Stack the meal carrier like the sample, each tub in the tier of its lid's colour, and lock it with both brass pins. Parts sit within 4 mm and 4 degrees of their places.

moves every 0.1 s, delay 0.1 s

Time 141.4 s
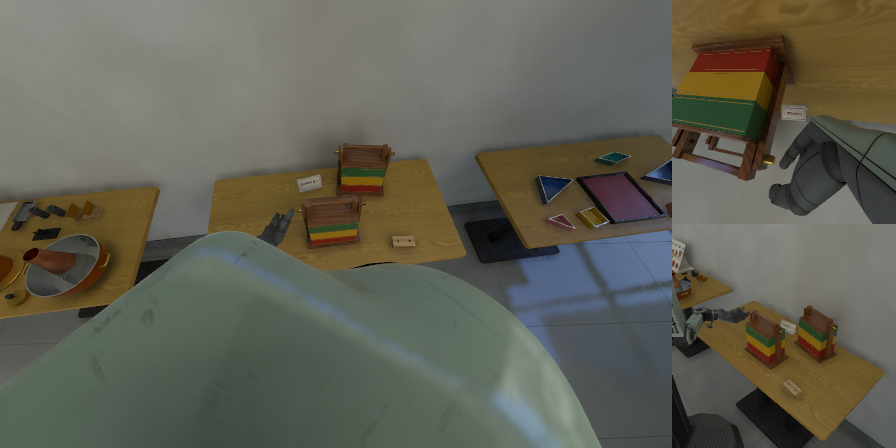C563 R457683356554449567494577564014t519533649i520580651m508553589r487548580e492662254 E543563

R500500500
R492500499t500497500i500504500
R482499496t500493500i499507500
R474493490t500490500i499510500
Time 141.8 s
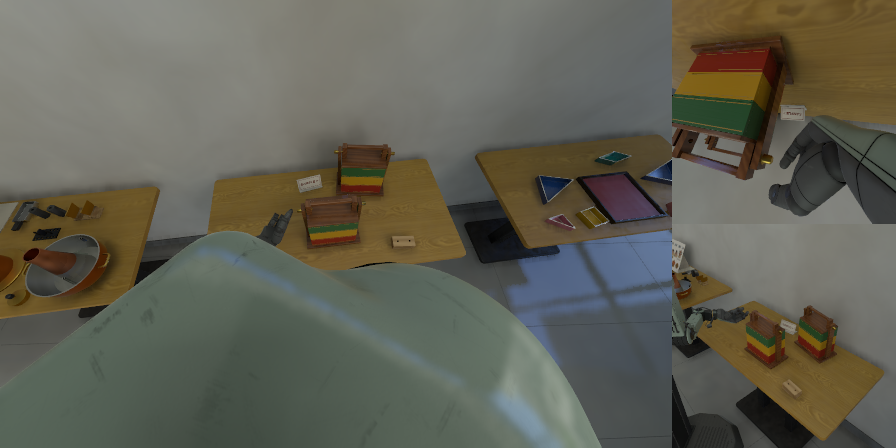C563 R455683355554449567494577564015t519532649i520580650m508553589r487548580e490661254 E543563

R470487483t500489500i499511500
R469484480t500489500i500511500
R471485479t500488500i500511500
R478487484t500488500i500511500
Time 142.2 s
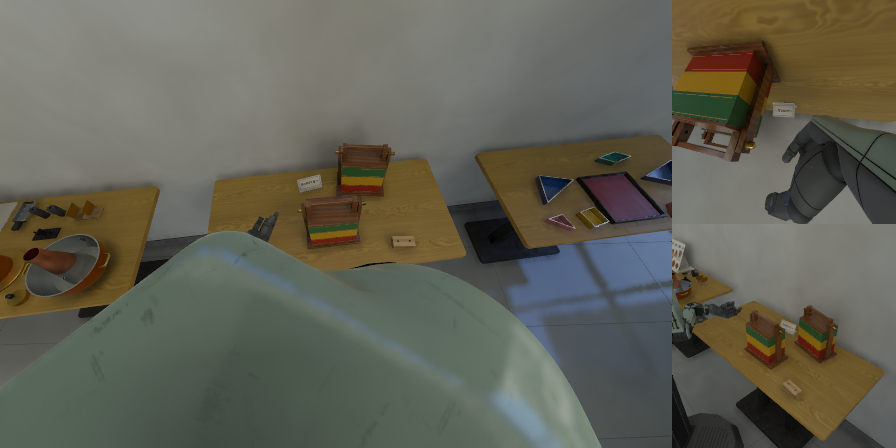C563 R441678348554449567494577564036t519518649i520594650m508553589r487548580e484660255 E543563

R485491489t500490500i500510500
R492495495i500506500
hold
hold
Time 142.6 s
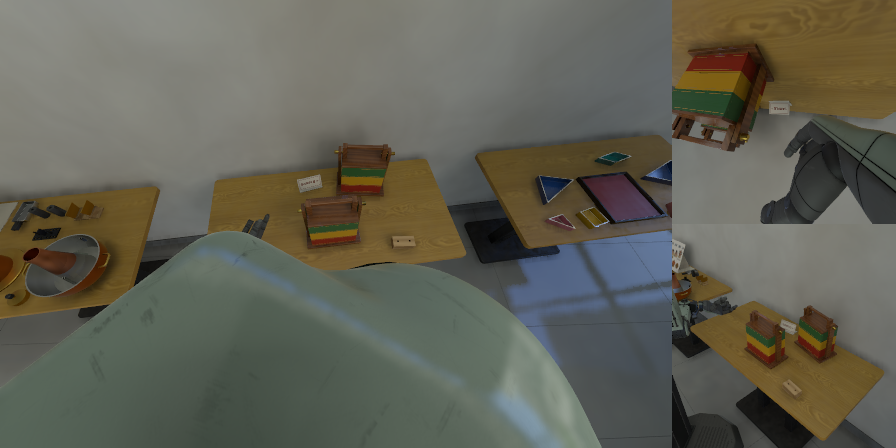C563 R436674344554449567494577564052t519507649i520605650m508553589r487548580e479659255 E543563

hold
R500500500
hold
hold
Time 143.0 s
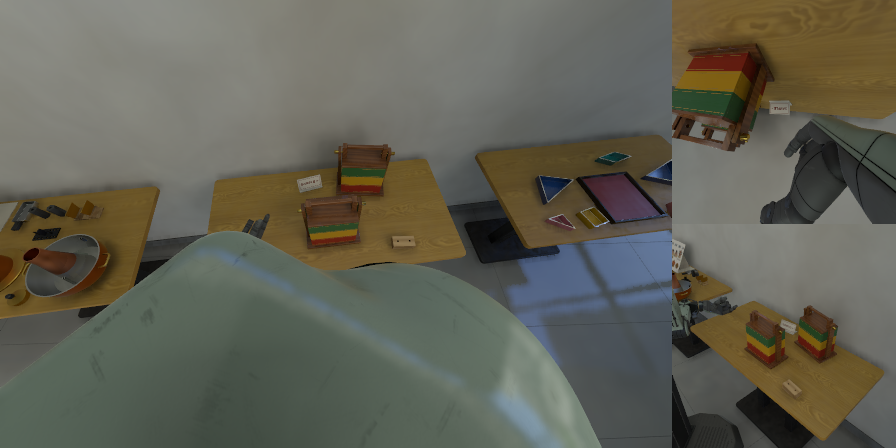C563 R436674344554449567494577564053t519507649i519605650m508553589r487548580e479659255 E543563

hold
hold
hold
hold
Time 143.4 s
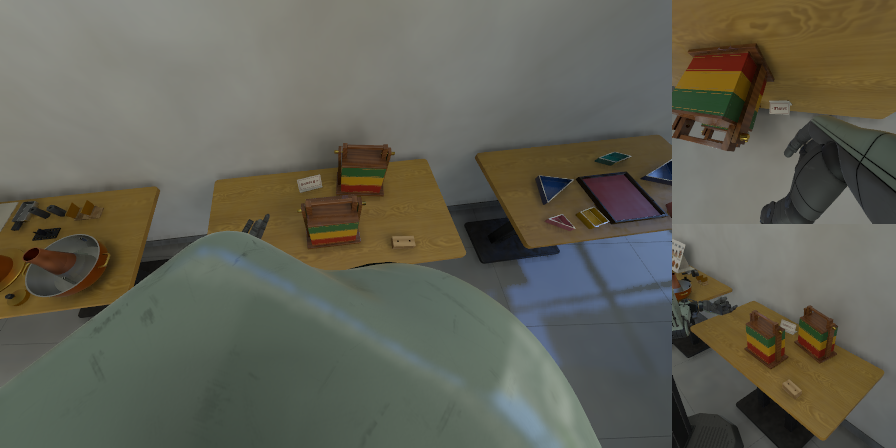C563 R436674344554449567494577564053t519507649i519605650m508553589r487548580e479659255 E543563

done
